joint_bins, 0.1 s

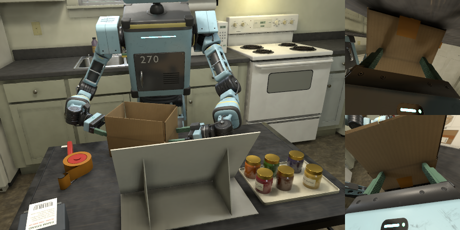R joints 5 30 4 104 105 -67 -84, 382 -229 842, 34 91 -24, 94 -35 0, 100. L joints 62 15 -45 49 -63 87 -102, 492 44 844, -34 -91 -22, 94 -35 0, 101. Torso joints 464. Base. Camera 1488 -23 1362, -92 5 -39, 7 100 -3

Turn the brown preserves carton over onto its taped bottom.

128 128 128 127 128 128 127 231 128 127 128 126 128 128 127 232 128 128 128 128
